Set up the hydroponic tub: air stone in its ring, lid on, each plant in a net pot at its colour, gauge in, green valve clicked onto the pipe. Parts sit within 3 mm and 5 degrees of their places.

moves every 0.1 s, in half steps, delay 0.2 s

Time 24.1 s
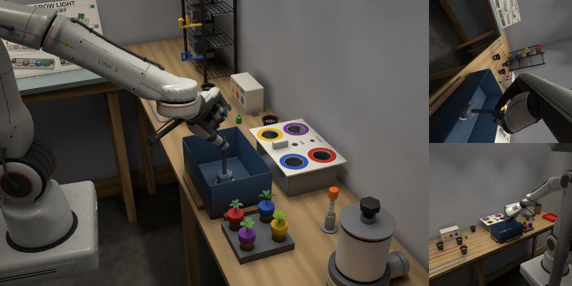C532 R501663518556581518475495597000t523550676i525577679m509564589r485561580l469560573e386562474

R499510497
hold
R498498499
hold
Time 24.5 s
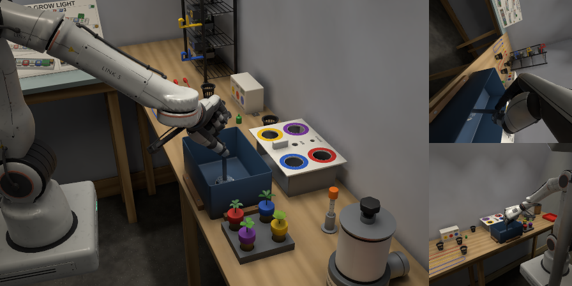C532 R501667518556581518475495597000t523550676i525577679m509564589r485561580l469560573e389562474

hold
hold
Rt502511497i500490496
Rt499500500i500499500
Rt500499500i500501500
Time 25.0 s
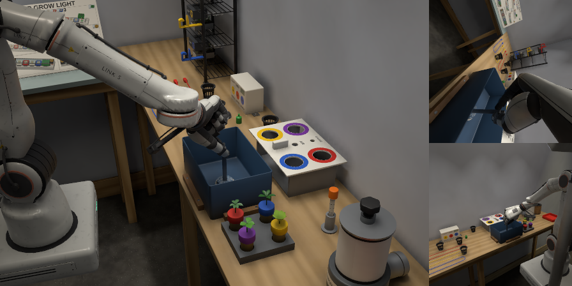C532 R501667518556581518475495597000t523550676i525577679m509564589r485561580l469560573e388562474

Rt501498500i501501500
Rt501498500i500501500
Rt501498500i500502500
Rt499492500i498512499m500497504r500499502l501497503
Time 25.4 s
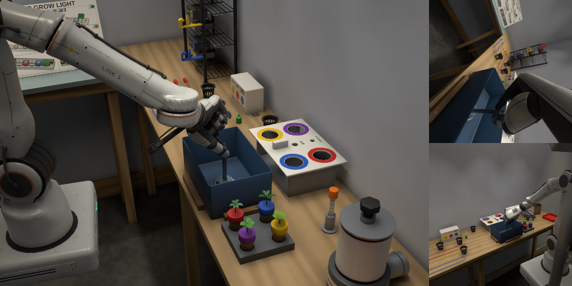C532 R501667518556581518475495597003t523547677i525579679m509564589r485561580l469560573e388562474

Rt499487500i498516499m500499505r500497509l500498504
Ri498515499m500498510r500499507l501497508
Rt499495500i498508500m500501507r500499504l501499505
Rm500500504r500500503
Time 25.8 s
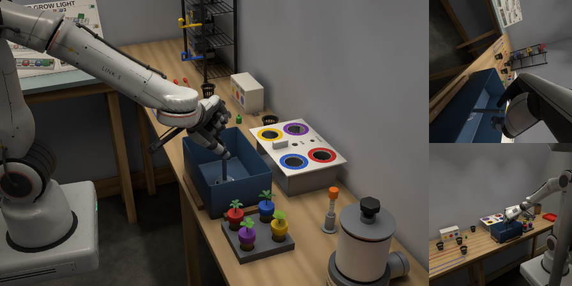C532 R501667518556581518475495597018t522537677i523592678m509563594r486558585l469557576e388562474

Rt499501500m500500503r500500503l501500502
Rm500500503r500500503l500500502
Rt500501500r500500503l500500502
Rm500500503r500500503l500500502
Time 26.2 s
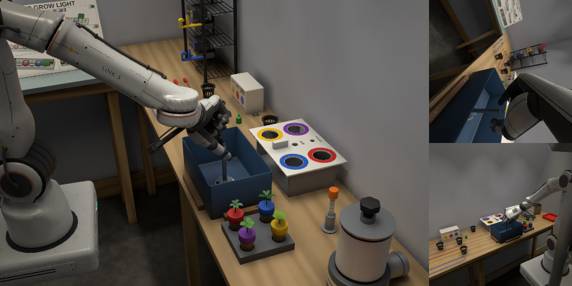C532 R501667518556581518475495597023t521535677i522597678m509562600r486558589l470556581e388562474

Rm499500503r500500502
Rr500499502l501499502
R499488497m500500502
R501468498
R504452500
R511446504
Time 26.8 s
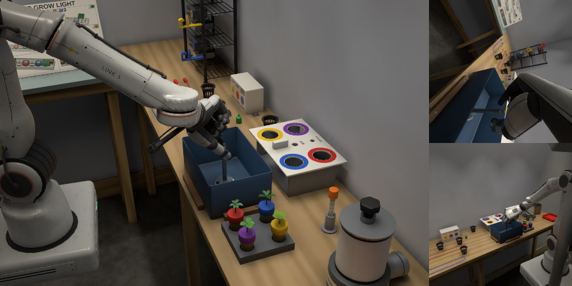C532 R501666518556581518475495597022t521536677i522597678m509562604r486557593l470555584e388562474

R531452510
R552474517
R558492518
R550498513
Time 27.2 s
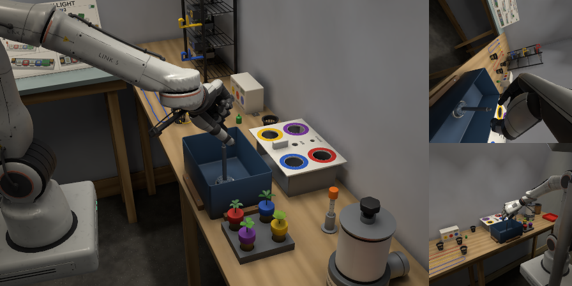C532 R504656519556581518475496597022t521536677i522597678m509562605r486557594l470555585e386562474

R532498508
R512498502
R500498500
hold
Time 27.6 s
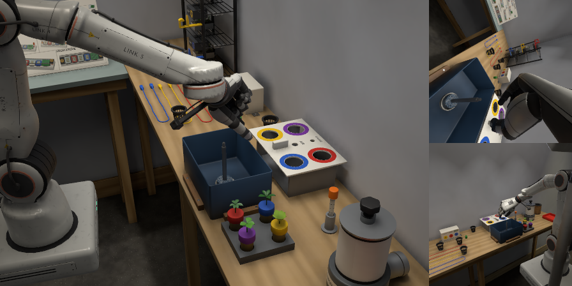C532 R515655522555581518475495597022t521536677i522597678m509562605r486557594l470555585e396563474

hold
Rt500498500i500502500m500500501
Rt500488502i501515503m499501514
Rt500470503i504532503m497520549
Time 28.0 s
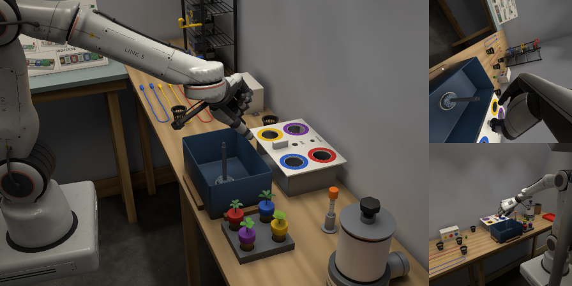C532 R515654522556581518475495597022t521536677i522597678m509562605r486557594l470555585e396563474

Rt500460500i508542499m496559567
Rt500462496i508532496m497579553
Rt500476496i508520496m503565523
Ri505508498m504535503
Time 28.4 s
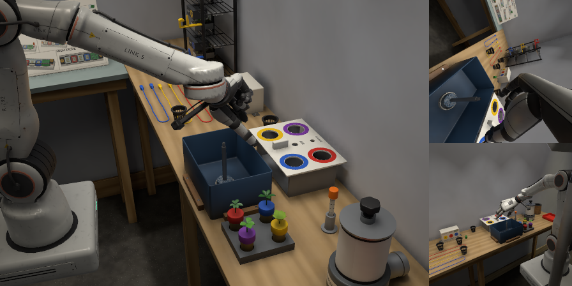C532 R515654522556581518475495597094t521501679i527636680m505598668r486557594l470555585e396563474

hold
hold
hold
hold
